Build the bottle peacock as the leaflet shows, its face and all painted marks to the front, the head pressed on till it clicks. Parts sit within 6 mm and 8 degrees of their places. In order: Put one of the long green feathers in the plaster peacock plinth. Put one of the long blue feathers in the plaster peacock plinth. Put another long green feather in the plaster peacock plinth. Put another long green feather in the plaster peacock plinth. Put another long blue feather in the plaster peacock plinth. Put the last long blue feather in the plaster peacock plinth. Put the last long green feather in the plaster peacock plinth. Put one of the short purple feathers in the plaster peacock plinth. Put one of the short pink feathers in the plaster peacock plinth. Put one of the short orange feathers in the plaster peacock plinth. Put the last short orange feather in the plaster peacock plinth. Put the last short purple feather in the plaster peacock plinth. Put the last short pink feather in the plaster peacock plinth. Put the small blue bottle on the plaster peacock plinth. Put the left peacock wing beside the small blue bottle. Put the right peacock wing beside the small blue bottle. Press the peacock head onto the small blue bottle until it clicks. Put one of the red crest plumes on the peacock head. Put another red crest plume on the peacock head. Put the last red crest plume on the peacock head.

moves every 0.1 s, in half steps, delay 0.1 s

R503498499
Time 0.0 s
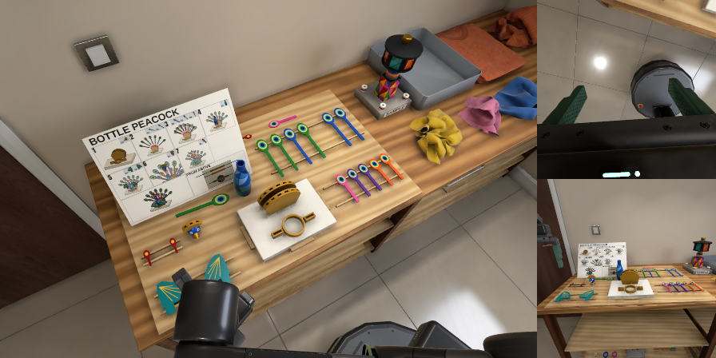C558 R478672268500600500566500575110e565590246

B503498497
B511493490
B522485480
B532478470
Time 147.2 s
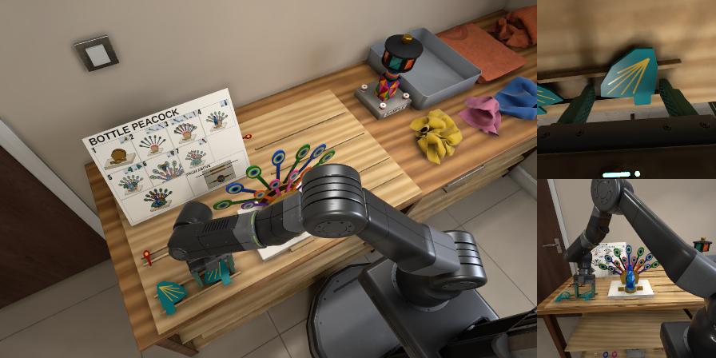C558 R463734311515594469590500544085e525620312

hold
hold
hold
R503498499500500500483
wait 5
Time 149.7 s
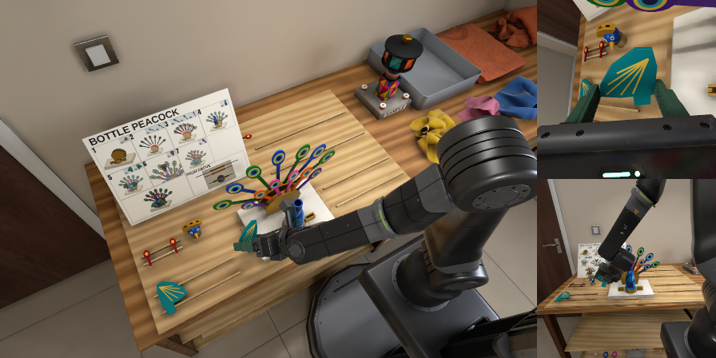C558 R486709329426561527565555553071e569588307

R552506538561530488500
R549510534558532482500
R541512530552530481500
R527512522538524485500
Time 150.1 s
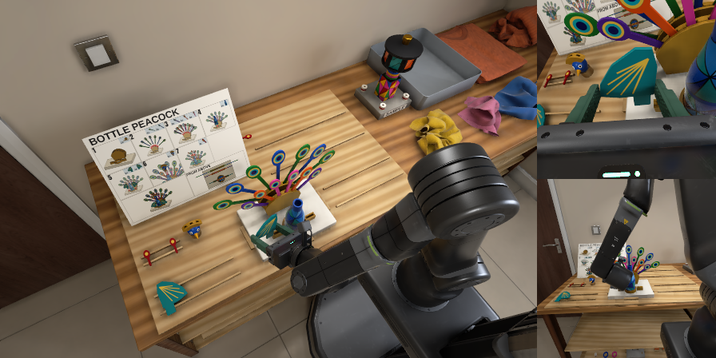C558 R498711337441545567580522555071e558593300

R514510512525516489500
R506504506
R502500501503502499500
hold
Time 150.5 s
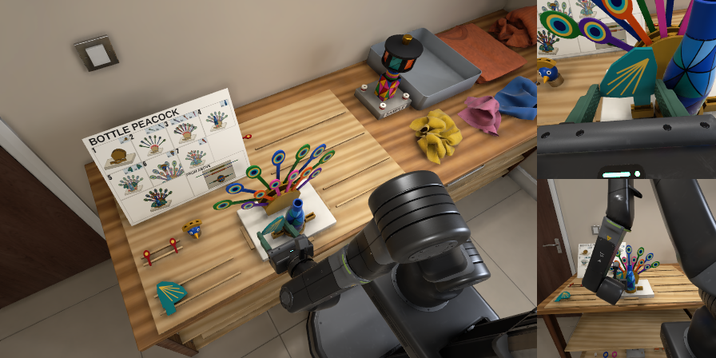C558 R501713340454534582588504547071e548600295

hold
hold
R499506502
R498510503500498500500
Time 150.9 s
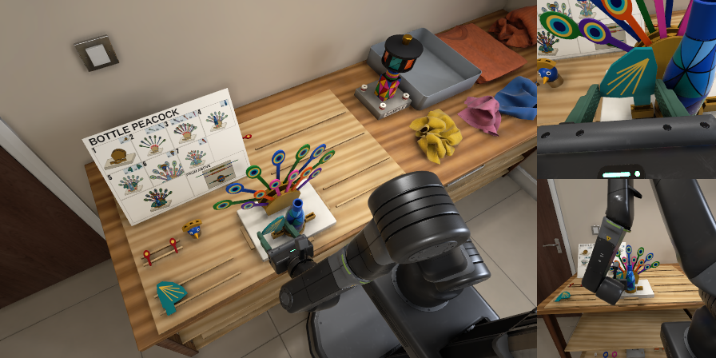C558 R501713340454534582588504547071e548600295

R498516503
R501520503
R502522501499500502500
R502528501
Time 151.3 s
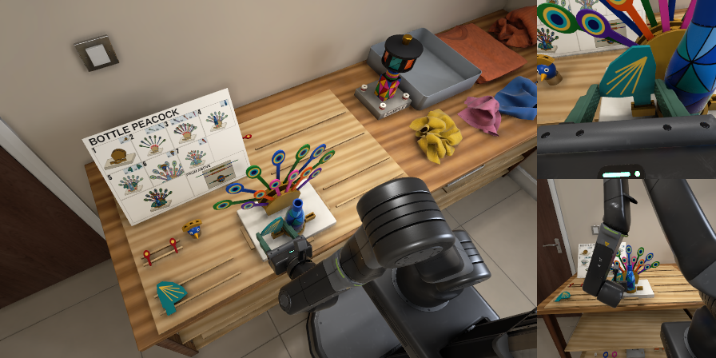C558 R501716340453533582588504548072e544603294

R501522503498500499500
R503512502
R503506502
hold
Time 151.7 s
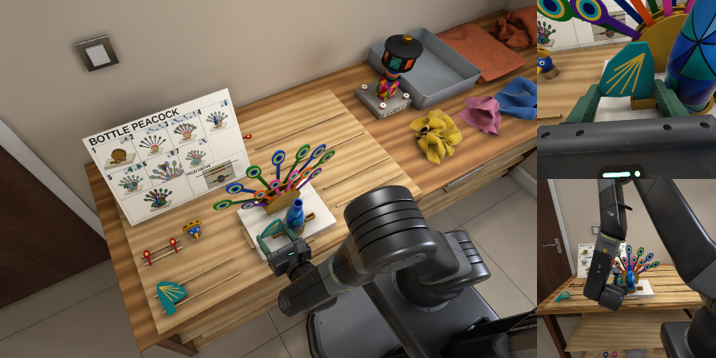C558 R501720340453534582587505548071e540606293

hold
R502500501500500500500
hold
hold
hold
R502498501500500500510
R502498501500500500505
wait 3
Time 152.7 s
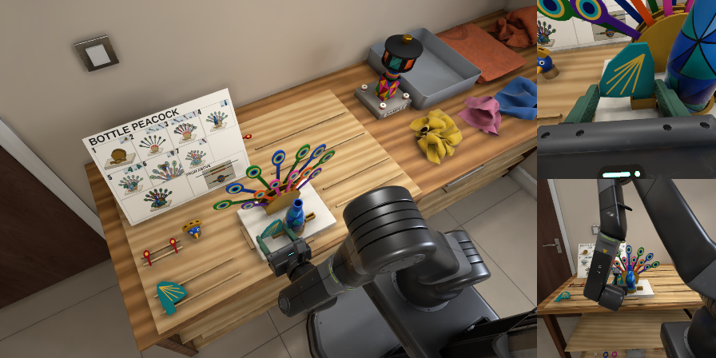C558 R501720340453534581587505548080e540606293

R508496490
R513490473498500499500
R507488456490488501500
R494488446479472504500
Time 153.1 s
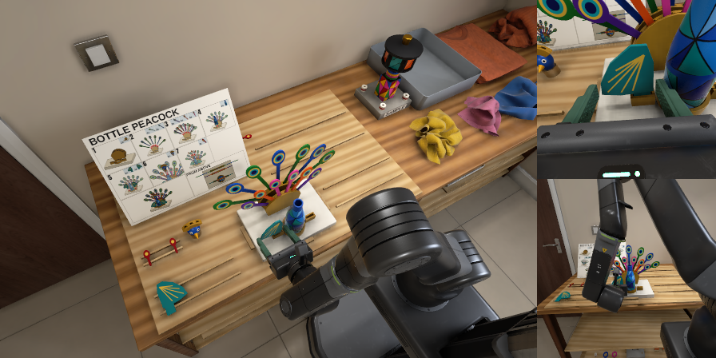C558 R502719337453535581587504548076e542605291

R467488440467460507500
R443488434457454508500
R424486435450454507500
R409484438447456505524
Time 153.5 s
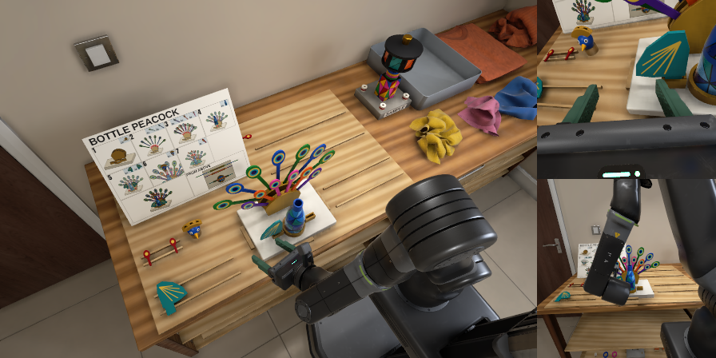C558 R495717324432548556571522567076e555596293

R399484446448460499500
R396484456449466492500
R398486466452472487500
R401488472456474480500
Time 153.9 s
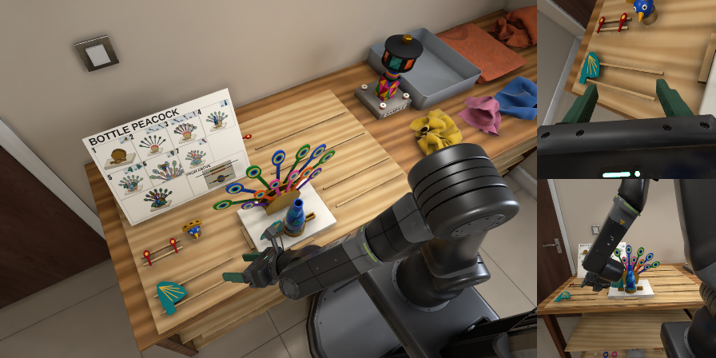C558 R474714311423562512550549571088e560592301

R405488477462478474500
R410492482468484466500
R418498486473488462500
R426502489475492459500
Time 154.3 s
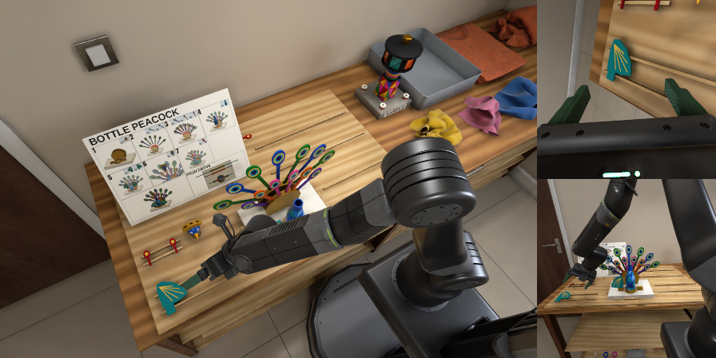C558 R453712306438576480551558563100e551597307

R437508490480496454500
R446512490486498451500
R457516490490502448500
R469520490495504447500
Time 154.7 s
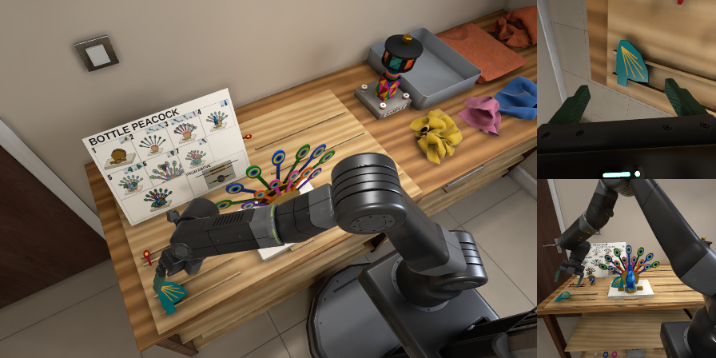C558 R439714304463587467565549558100e534611309

R482526488501506448500
R493530484505508450500
R502530485507508458500
R510528487507504467500
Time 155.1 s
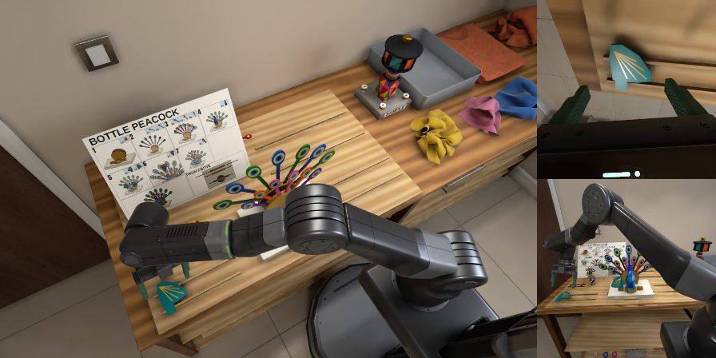C558 R433720301503594467583515553100e517631307

R509516491505502482500
hold
R503496499500500500500
hold
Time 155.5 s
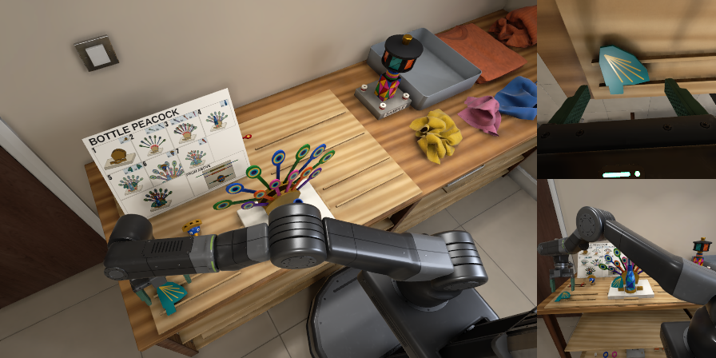C558 R434724299517594471586500551100e512641305

hold
R507518492500500500484
R512538486
R511542485499498502500
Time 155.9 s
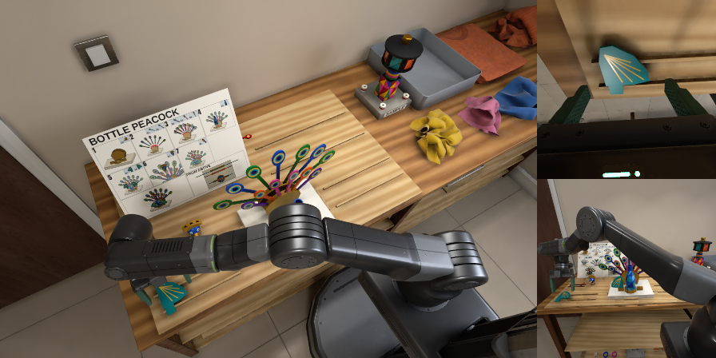C558 R434726299518594471586500551100e512641304

R510534487
R507520492
hold
hold
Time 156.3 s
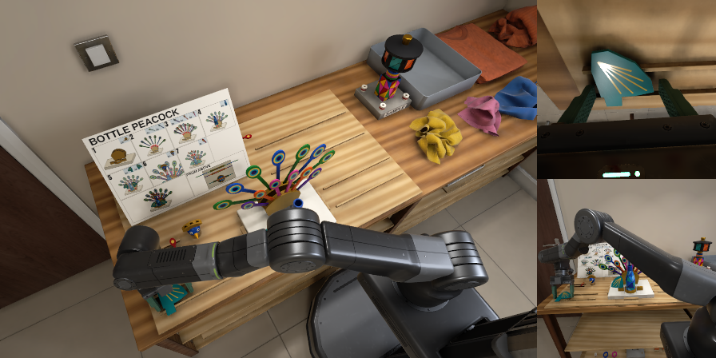C558 R436734296518594471586500552084e511642303

hold
hold
hold
R503498499500500500483
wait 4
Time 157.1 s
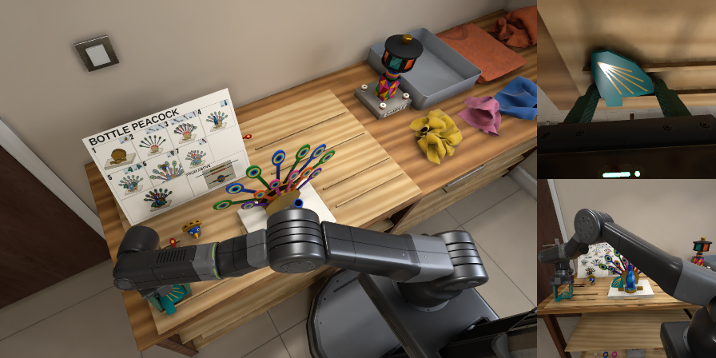C558 R436734296518594471586500552071e511642303

hold
R502488501
R504470500498500503500
R517450503492502507500
